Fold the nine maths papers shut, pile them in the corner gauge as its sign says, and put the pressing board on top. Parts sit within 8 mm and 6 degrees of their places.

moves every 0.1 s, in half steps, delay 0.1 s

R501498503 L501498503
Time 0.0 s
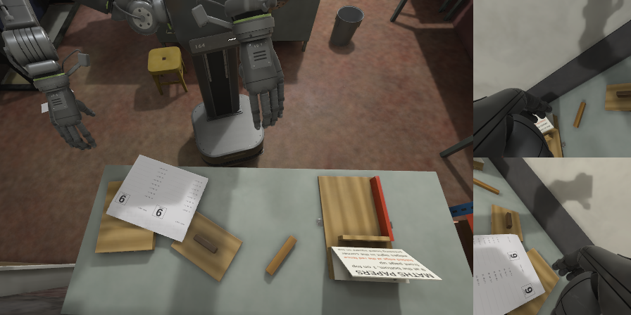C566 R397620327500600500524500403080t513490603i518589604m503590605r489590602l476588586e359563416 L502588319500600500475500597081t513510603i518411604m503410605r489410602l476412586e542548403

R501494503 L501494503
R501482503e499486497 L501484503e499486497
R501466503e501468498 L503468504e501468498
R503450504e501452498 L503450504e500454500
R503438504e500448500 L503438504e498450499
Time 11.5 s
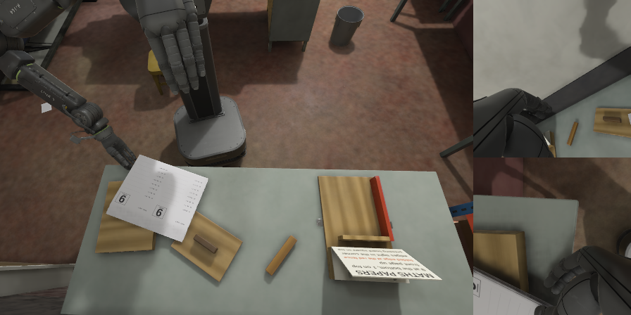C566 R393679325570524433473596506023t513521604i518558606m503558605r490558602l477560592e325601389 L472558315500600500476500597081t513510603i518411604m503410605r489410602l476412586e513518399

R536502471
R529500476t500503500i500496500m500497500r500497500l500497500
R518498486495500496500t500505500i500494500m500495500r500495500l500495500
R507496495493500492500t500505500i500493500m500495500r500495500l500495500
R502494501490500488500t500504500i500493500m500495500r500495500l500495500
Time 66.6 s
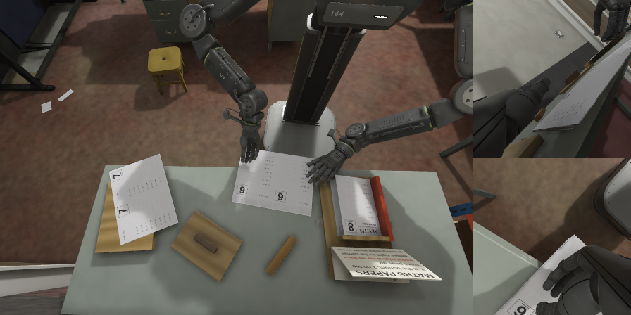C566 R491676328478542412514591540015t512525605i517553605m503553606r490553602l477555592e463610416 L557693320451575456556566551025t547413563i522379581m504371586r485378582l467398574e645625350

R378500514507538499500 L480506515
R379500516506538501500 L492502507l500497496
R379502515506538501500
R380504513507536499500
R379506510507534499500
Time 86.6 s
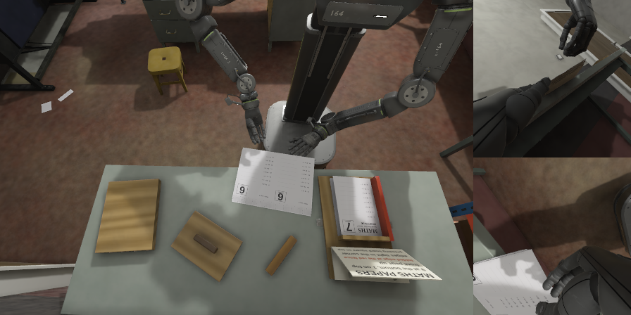C566 R508679349525509404501600509014t513526604i518553605m503553605r490553602l477555592e460607433 L549709349442564449548577542025t547413563i522379581m504371586r485378582l467397571e636645373

R501498498 L501470498
R501498498 L499462497499500502500
R501498498 L499456497
R498498490 L500460496
R497498479 L501468494e513488482
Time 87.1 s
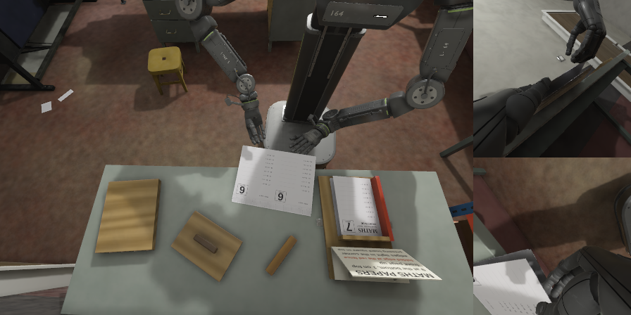C566 R508679348526509404501600509014t513526604i518553605m503553605r490553602l477555592e460607433 L549702348442563449548577542025t547413563i522379581m504371586r485378582l467397571e641643370

R493498463 L502480496
R492498452 L503488499
R494496457
R497496470
R498498486
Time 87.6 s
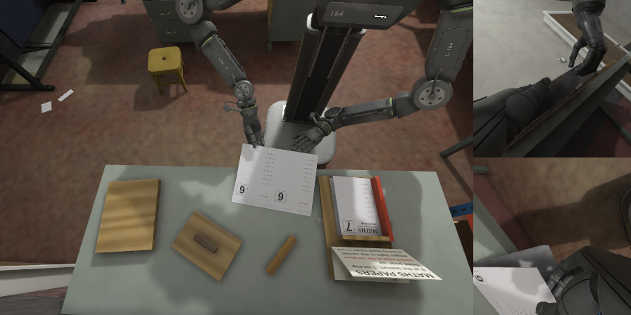C566 R506679340526509404501600509014t513526604i518553605m503553605r490553602l477555592e461609428 L549698347442563449548578542025t547413563i522379581m504371586r485378582l467397571e643641368

hold
hold
Rt500503500i500497500m500497500r500497500l500496500
Rt500505500i500495500m500495500r500495500l500494500
Ri500495500m500495500r500495500l500494500
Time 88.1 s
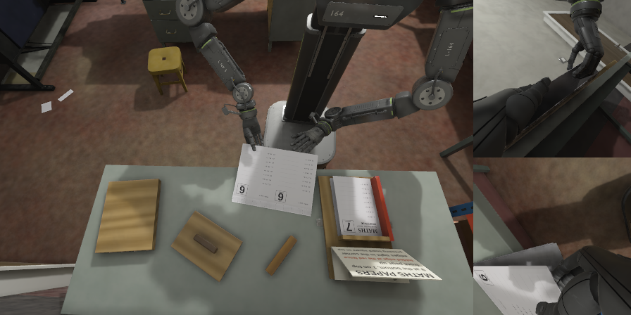C566 R506679338526509404501600509012t513527604i518551605m503551605r490552602l477553592e461609427 L549698347441563449547578541025t547413563i522379581m504371586r485378582l467397571e643641368

Rt500505500i500495500m500495500r500495500l500494499
Rt500504500i500495500m500495500r500495500l500494499
Rt500504500i500494500m500495500r500495500
Rt500505500m500496500r500496500
R502496501t500503499i499498499m500499499r500495500l500496500
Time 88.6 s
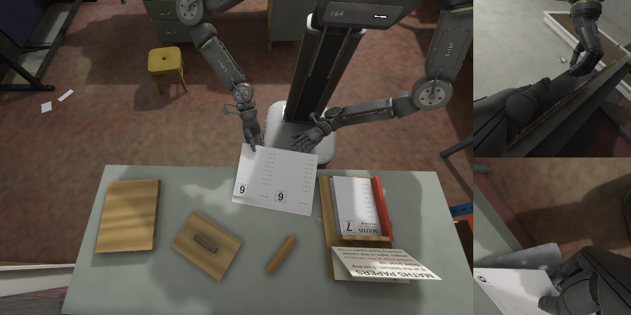C566 R506679338525509404501600509000t513533605i518545606m503544606r490544602l476544591e461609427 L549698347441563449547578541025t547413563i522379581m504371586r485378582l467397571e642641368

R502492501t501508497i499497498 L500500500
R502484501495500502500t501513494i499495497m500498498 L500502500
R503474504492500503500i500496498r500498499 L502506501
R502456505488500505500t501515495i500494498m500496499r500497499l501499500 L507506495
R504442511488498507500t501514495i500495498 L511504486
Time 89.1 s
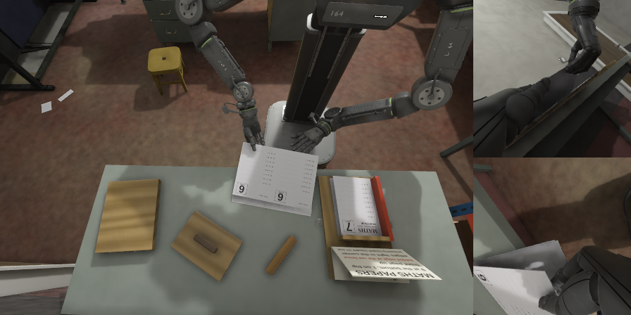C566 R506676339525506403500600506000t513533604i517542605m503543605r489541603l476541591e460607429 L548699347441563449547578542025t547413563i522379581m504371586r485378582l467397571e642642368

R504442511487498509500 L519498471502498496500
R504452511489500508500 L525494463505498494500
R504466506493500505500 L533488451510498489500
R503478504 L536486444511498487500
L527488458510498489500e527472473
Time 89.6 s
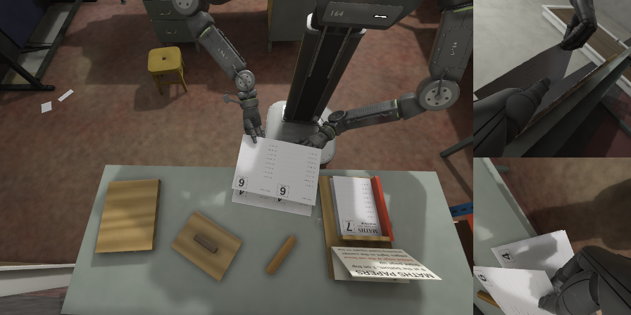C566 R506665340526501403495600499000t513533605i518542605m503542605r489540603l477540591e458603431 L553699340445567451550574545025t547413563i522379581m504371586r485378582l467397571e648638364

R502494501 L515492478
hold
L503498499
hold
hold
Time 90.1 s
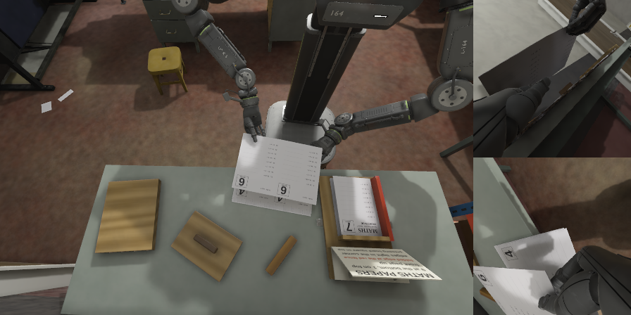C566 R506664340526500403495600499000t513533605i518542605m503542605r489540603l477540591e458602431 L556698335448571453553570548025t547413563i522379581m504371586r485378582l467397571e649636362

hold
hold
L504500500
hold
Rr501497499
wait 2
R518494495 L521474494504498497500
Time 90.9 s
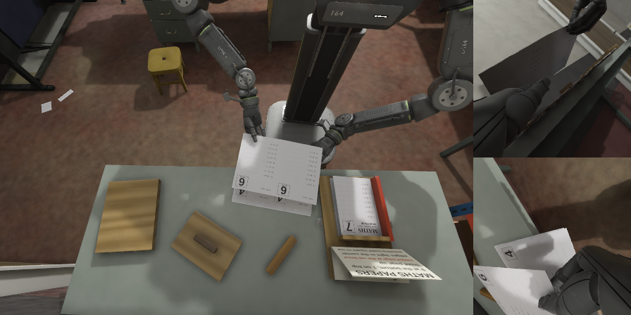C566 R506664340526500403495600499000t513533605i518542605m503542605r489539603l477540591e458602431 L556698335448571453553570548025t547413563i522379581m504371586r485378582l467397571e649636362

R534492490500498500500 L543446490508498493500
R556486481500496500500 L568424484510498489500e587440473
R570484474502494501500 L582420482510498489500e595430475
R568486475502494501500 L580430481509498491500
R560488478 L569444482508500493500
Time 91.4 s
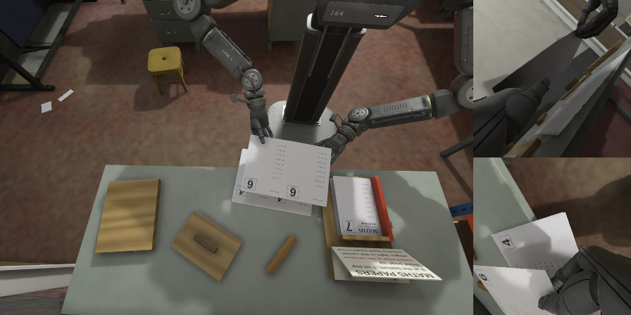C566 R516663336528501404495600499000t513533605i518542605m503541605r489539603l477540591e461608426 L568686332453577456556564553025t547413563i522379581m504371586r485378582l467397571e666624357

R551490483500496500500 L559452484505500494500
R551490483500496500500 L558454486505500494500
R562490477502494501500 L570442481506500492500
R579490470502492501500 L581426475509500491500
R590492466502492501500 L583414467512500490500
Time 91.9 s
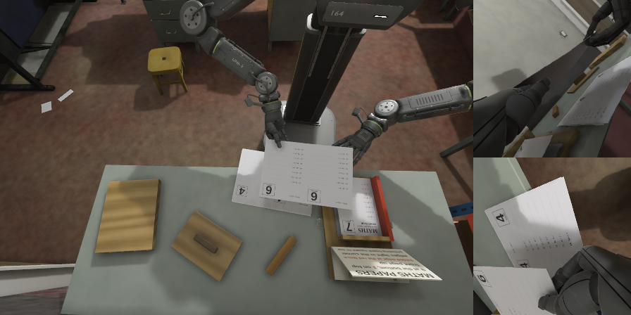C566 R528661332532502405495600500000t513533605i518542605m503541605r489539603l477540591e465616418 L582674328458582460560558556025t547413563i522379581m504371586r485378582l467397571e681611358

R595494464502492501500 L574408463512500488500
R597496465502492501500 L558410459511500487500
R594498466502492501500e563552439 L542418460511500487500
R594500466502492501500e567546441 L526430459510502489500e515420492
R594502468502492501500 L517444461512502490500e494414475
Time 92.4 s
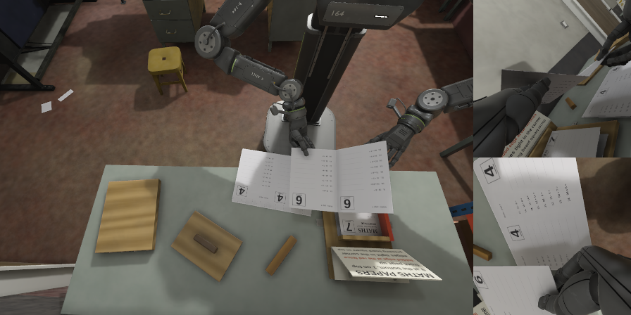C566 R549660323537503407494600501000t513533605i518543606m503541605r489539602l477540591e478627404 L596656320466588468564547560025t547413563i522379581m504371586r485378582l467397571e692591360

R594504466502492501500 L510462461512504488500e475404459
R594506466500492500500 L507480459511506487500
R593508465502492501500 L504502455511508486500
R588512465502492501500t499514495 L502522454511508486500
R573526469504494502500 L500546458510506485500
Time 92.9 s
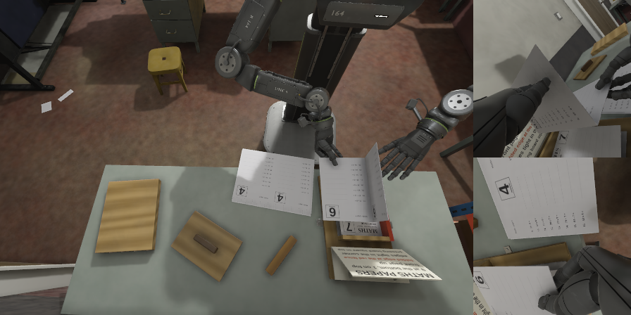C566 R570661315542504410493600501000t513533605i518543606m503541605r489539602l477540591e494633391 L599651311473593477571536561025t547413563i522379581m504371586r485378582l467397571e685574351

R551540474505498503500 L500562464509506486500
R530548484505500503500 L492570476509508486500
R516546490505500503500 L484564488511508487500e440510459
R508546493507500504500 L479548498511506486500e429488459
R504544491509500504500e520506490 L479530507512504484500e424470461
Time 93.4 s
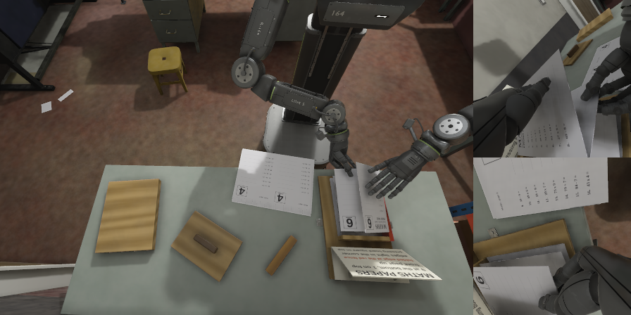C566 R580670310544508410491599505000t513533605i518543606m503541605r489539603l477540591e503636387 L598665305481597486577523559025t547413563i522379581m504371586r485378582l467397571e673575343

R503538490513500506500 L485520508510504485500e439472470
R504526491514500507500t500511496i499496498m500499499 L490512506507504490500e454478480
R504518495516500508500t500504499i500499500m500499500r500499500 L496510507e470492488
R504508495520500510500t500499500i500501500m500501500r500501500 L497506505502500496500e485500495
R504504495523500507500t500499500i500502501m500501500r500501500l500502500 L499502502e496500498
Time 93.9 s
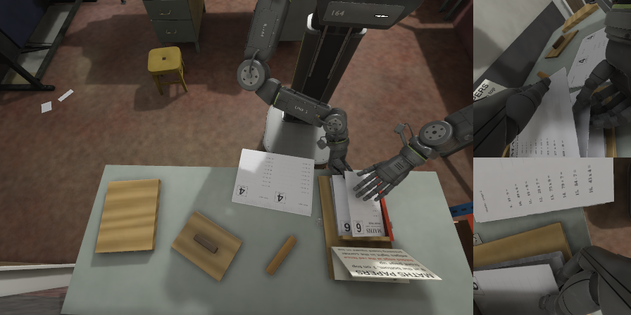C566 R580678308543519412486598515000t513532605i518543606m503542605r489539603l477540591e507635383 L595669306488599493580513558025t547413563i522379581m504371586r485378582l467397571e664571339

R506504496526502506500t500498500m500502500r500502500l500503500 L499502502e496504498
R507504499527502504500t500498500i500503501m500503500r500503500l500503500 L502502501
R510504503525502503500t500495499i500507500m500507500r500507500l499507500 L501502503
R520500514521502503500t500492499i500510499m500509500r500510500l499510500 L499502502
R532498529515502505500t500495500i500510500r501507500 L499504502
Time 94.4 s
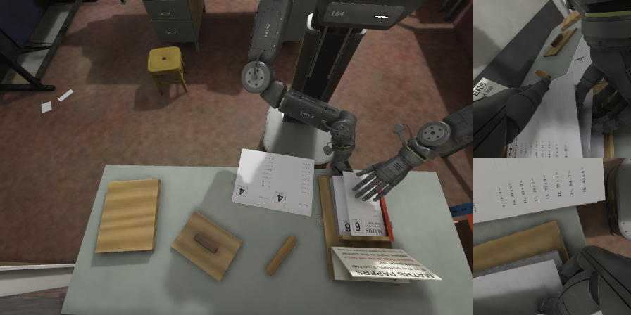C566 R582680308541537417483593533007t513528605i517548606m503547605r489545603l477546591e511632378 L595670306490599493580513559025t547413563i522379581m504371586r485378582l467397571e663572338

R541498544t500499500i500504499m500506501r500507499l500507500 L500506500
R538498554504500502500m501505501 L500512500501500498500
R519496556496500498500m501502501 L499538497
R499492553491500496500i500499500r500501500 L497566496
R483492543487500494500m500499500 L498584495504500493500
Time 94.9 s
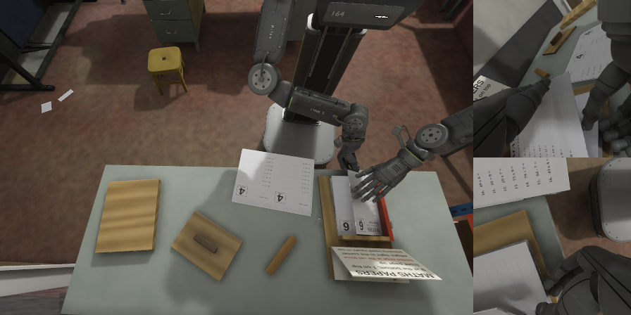C566 R589680318540541418482591537016t513525604i517553605m504554605r489553602l477555591e512635380 L595674305490599494580512559025t547413563i522379581m504371586r485378582l467397571e662577338

R478490532489500495500 L501584494508500488500
R471492524491500496500 L507566495
R467490517493500496500 L514542494
R461492512493500496500 L516520490
R456492508 L511506483
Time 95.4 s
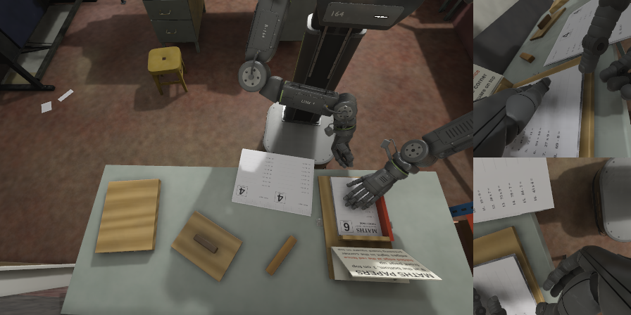C566 R583678323541534415485594530015t513525604i517553605m504553605r489553602l477555591e504635385 L597689304495600498581505559026t547413563i522379581m504371586r485378582l467397571e658587337

R450492502496500498500 L505502476
R448492497 L501500470e485506495
R462496497498500499500 L501500476e483502494
R479498497 Le488498497
Lm498501502
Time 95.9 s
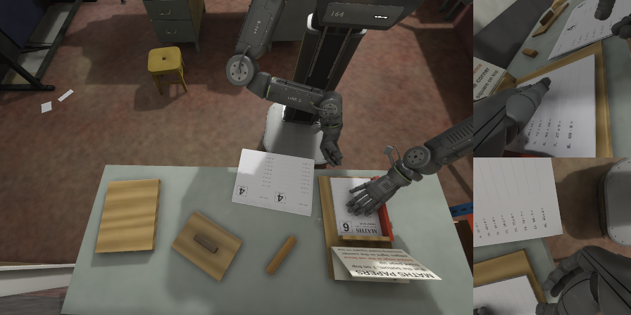C566 R574676323541531415486595528015t513525604i517553605m504553605r489553602l477555591e496633388 L598690298495600497581506559026t547413563i522379581m505370585r485378582l467397571e657588337

R499498502
Lm498501501
Lm498503503
Lm498505504
R499500502 Lm498501501
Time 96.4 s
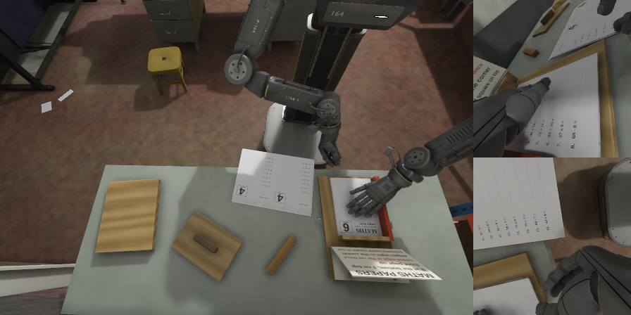C566 R573676323541531414486595528015t513525604i517553605m504553605r489553602l477555591e496633388 L598690298495600497581506559025t547413563i522379581m504371586r485378582l467397571e657588337

R497500501 Lm498500499
hold
Lm499500499
Lm499500498
Lm499500498
Lm499501498
L500500500m499500498
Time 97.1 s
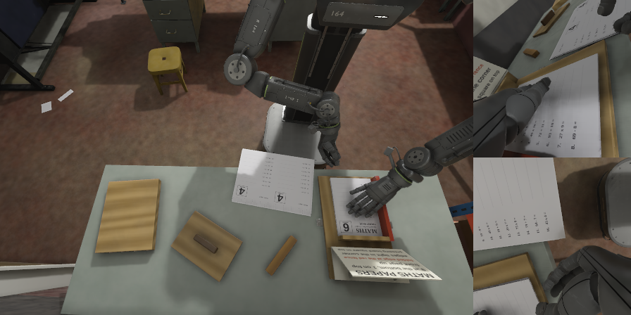C566 R573676323541531414486595528015t513525604i517553605m504553605r489553602l477555591e496633388 L598690298495600497581506559026t547413563i522379581m504371586r485378582l467397571e657588337

L501500494m499502499
L501498489m499499496
L500498487m499497495
L499498488m499498499
Lm501501504
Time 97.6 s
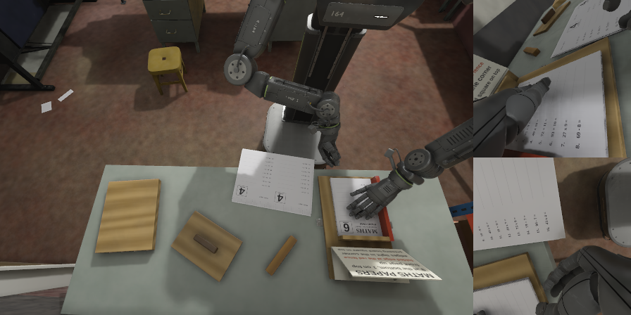C566 R573676323541531414486595528015t513525604i517553605m504553605r489553602l477555591e496633388 L598690296495600497581506559026t547413563i522379581m503369580r485378582l467397571e657589337

hold
Lm501501503
Lm500501502
hold
hold
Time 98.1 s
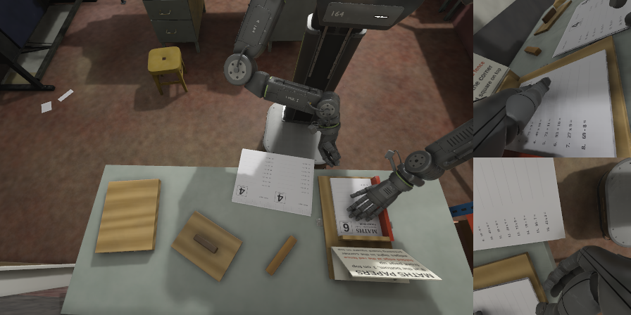C566 R573676323541531414486595528015t513525604i517553605m504553605r489553602l477555591e496633388 L598690295495600497581506559026t547413563i522379581m503370585r485378582l467397571e656589337

Lm500502502
L498500504
hold
L498500504501500498500m501502502
hold
L499498502m501502503
hold
Lm501503504
L499490502
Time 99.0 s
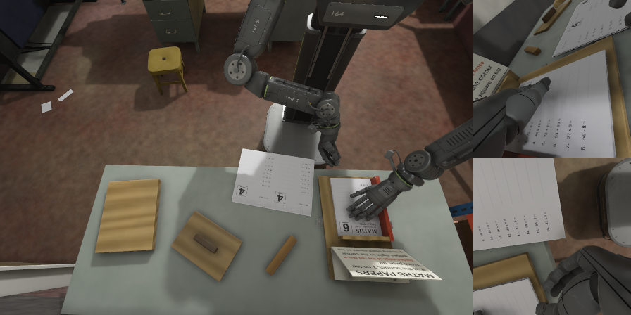C566 R573676323541531414486595528015t513525604i517553605m504553605r489553602l477555591e496633388 L598690296496600497581505559026t547413563i522379581m503370585r485378582l467397571e656588337

L500480504500498500500
L507476521496494505500
L516474539492488507500m500500499
L523474553490482511500m500499498
L523478558490482511500e548488517
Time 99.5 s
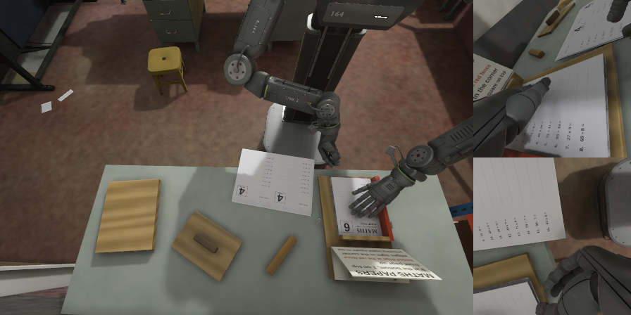C566 R573676323541531414486595528015t513525604i517553605m504553605r489553602l477555591e496633388 L599686299493600494578509562025t547413563i522379581m504373588r485378582l467397571e659583337

L518486564494486508500m500498499e547500518
L511494570e540508517
L504498587499498502500e536512518
L502500601e533518518
L502500610m500500499e535518519
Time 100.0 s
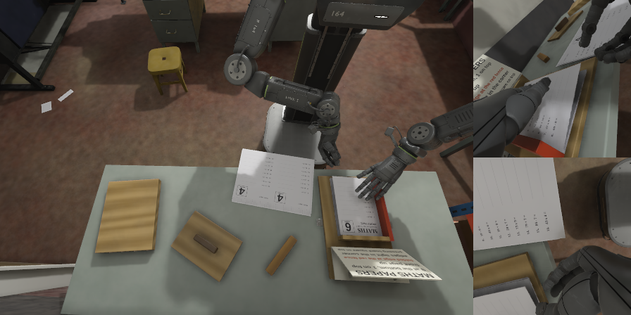C566 R573676323541531414486595528015t513525604i517553605m504553605r489553602l477555591e496633388 L602684315489599489572516568026t547413563i522379581m504371586r485378582l467397571e669584341

L502504606m499500500e533532523
L502520579e531544524
L500538547e522558524
L501546521e514558522
L501540507e512550521
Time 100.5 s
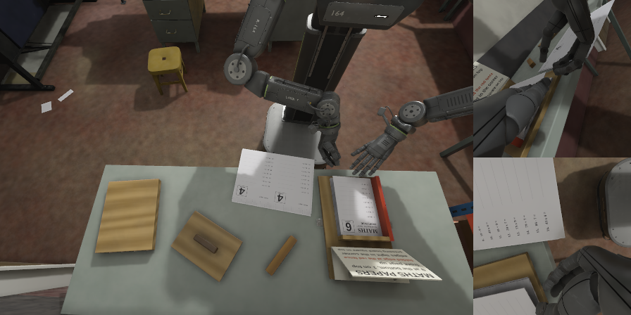C566 R573676323541531414486595528015t513525604i517553605m504553605r489553602l477555591e496633388 L603688332489599489572515568026t547413563i522379581m503371586r485378582l467397571e675594346

L501524498e510532516
L499510493e508518511
L499502488
L498500490
L498494504
